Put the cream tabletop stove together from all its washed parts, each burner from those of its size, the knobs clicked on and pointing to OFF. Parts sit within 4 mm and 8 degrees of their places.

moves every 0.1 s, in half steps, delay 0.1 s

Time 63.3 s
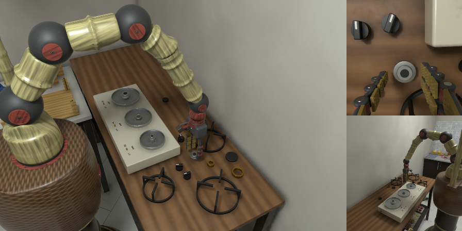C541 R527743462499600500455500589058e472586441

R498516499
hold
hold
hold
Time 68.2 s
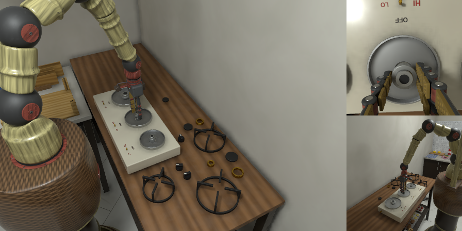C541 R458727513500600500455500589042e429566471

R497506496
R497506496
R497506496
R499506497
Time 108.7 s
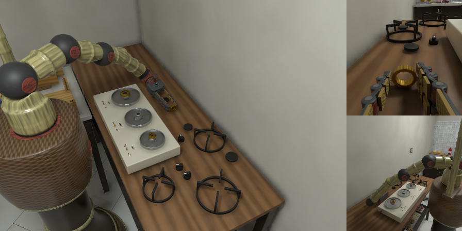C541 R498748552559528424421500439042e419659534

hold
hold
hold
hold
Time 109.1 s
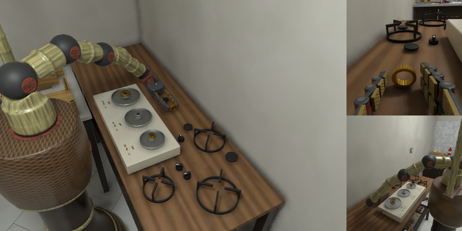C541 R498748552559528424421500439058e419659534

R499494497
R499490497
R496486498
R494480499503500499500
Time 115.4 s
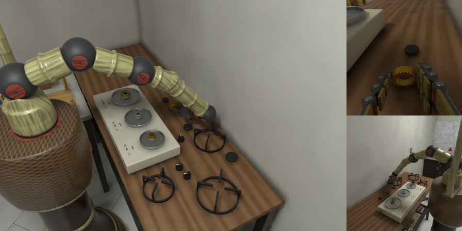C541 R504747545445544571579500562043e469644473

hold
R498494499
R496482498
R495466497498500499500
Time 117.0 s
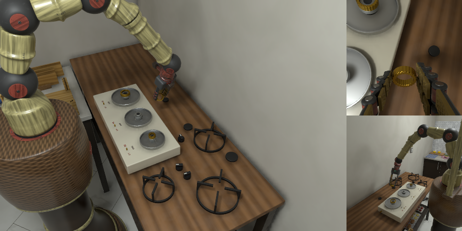C541 R483715532480590538571487569042e435573475

R439488461465492468500
R448496465468494471500
R456498472471494473500
R459502476474492477500
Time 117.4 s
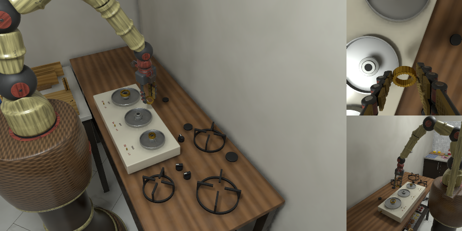C541 R470713524502599513564488576042e419560477

R459504478474492477500
R460508476472494476500e465508536
R462512477472496476500
R466518479472494476500
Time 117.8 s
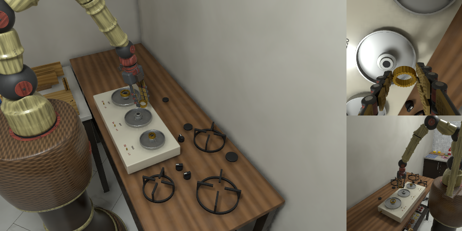C541 R462715519520598494558493581042e409558482

R472522480476494478500
R479522484482496483500
R487518491490498490500
R494514494
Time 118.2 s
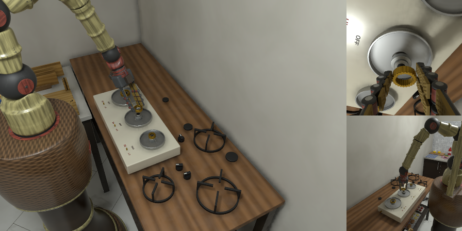C541 R456719516535591478555499583042e402565488

R499506497498500499500
R497500496
hold
hold
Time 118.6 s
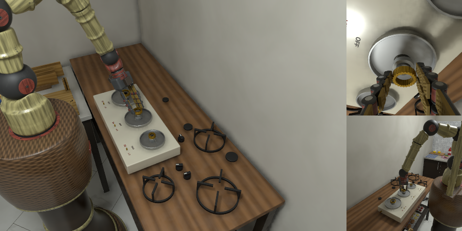C541 R456722516537590476555500584042e402568490

hold
R497498496
R498502495
R498506495
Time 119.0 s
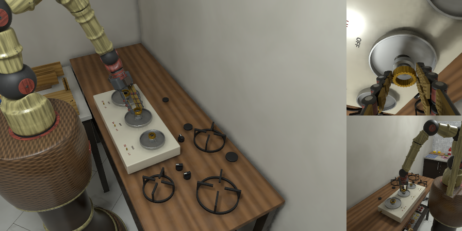C541 R455722516537590476555500584042e402568490

R500506496
R499506497
R499506497
R499506497
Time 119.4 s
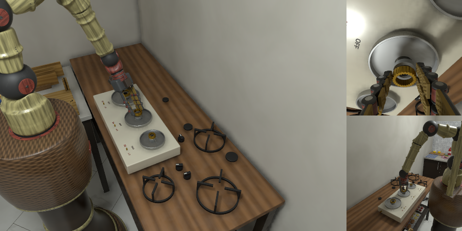C541 R455724515537590476555500584042e402569491

R498504499
R496504498
R497506496
R499506497
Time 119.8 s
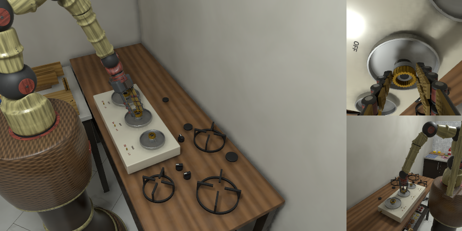C541 R455726515537590476555500584042e403571491

R499496497
hold
hold
hold
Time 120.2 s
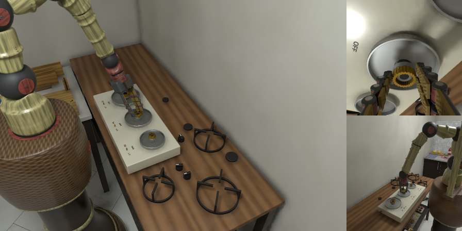C541 R455726515537590476555500584042e403571491

hold
hold
R497496496500500500515
hold
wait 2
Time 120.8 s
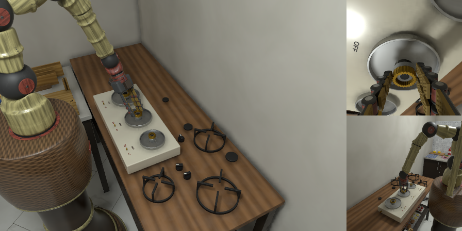C541 R455726515537590476555500584042e403571491

hold
R499498497
hold
hold
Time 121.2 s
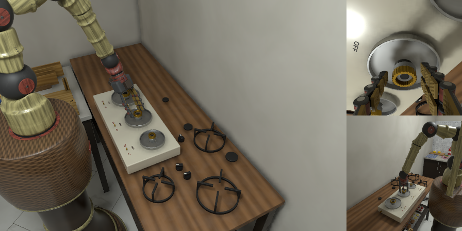C541 R455726515537590476555500584057e403571491

R499490497503500499505
R499474497
R502458496500498500500
R518450496498494504500
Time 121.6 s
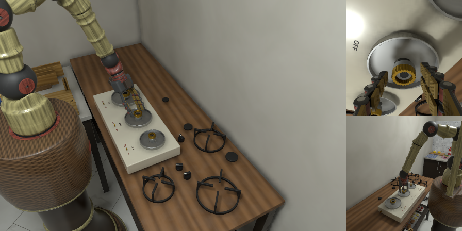C541 R455724515537590477555499584057e402569490

R540456497497488510500
R563480497497480514500
R575502495498472517500
R575512495497468519500
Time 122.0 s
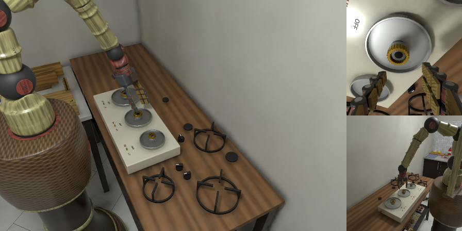C541 R463716515533592479546504588062e406563487

R568516496499468518500
R564518496500468516500
R562520495500468516500
R561522496501466514500
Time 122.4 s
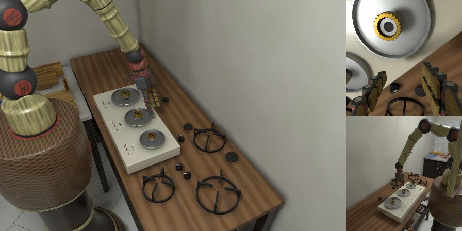C541 R480721514524596484524510597062e421565487

R561524496501466514500
R561524496501466514500
R561526496504466514500
R562528495504466514500
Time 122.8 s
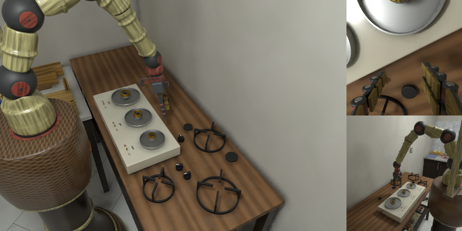C541 R493727514515598490498511599062e435570488

R566530495504466514500
R570532497507466513500
R571534495508468511500
R566536495506472510500
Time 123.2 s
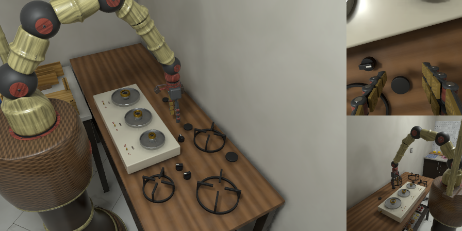C541 R508734514506600496472506596062e449580486

R555534495505476507500
R536526497504484502500
R519516499503492499500
R505504498
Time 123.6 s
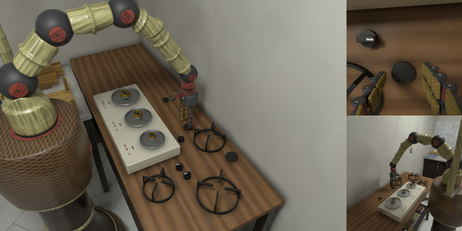C541 R520742513500600500456500590062e458592484

hold
hold
R499498497
R499498497
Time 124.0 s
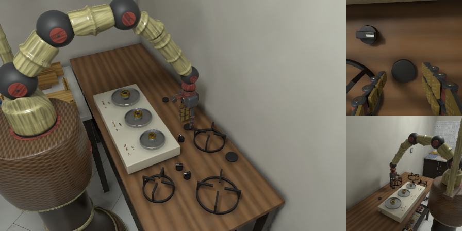C541 R521743513500600500455500589062e459593484

hold
R499496497
hold
R501498498
hold
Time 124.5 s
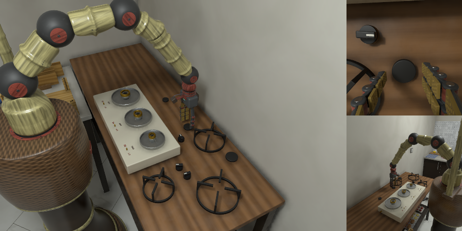C541 R521743513500600500455500589062e459593484

R499496497
hold
R497506496
R497520496
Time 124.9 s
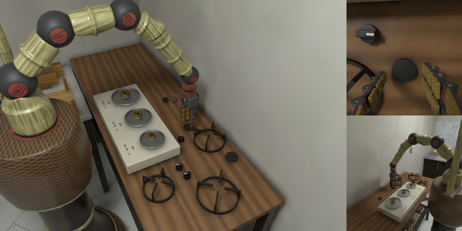C541 R522744513500600500455500589062e459593484

R497526496
R499522497
R498514499
R498502499
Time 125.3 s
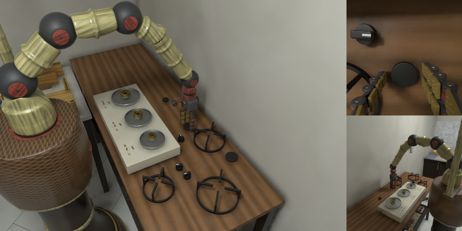C541 R522749513500600500455500589062e460598484

hold
hold
R499496497500500500472
R499496497
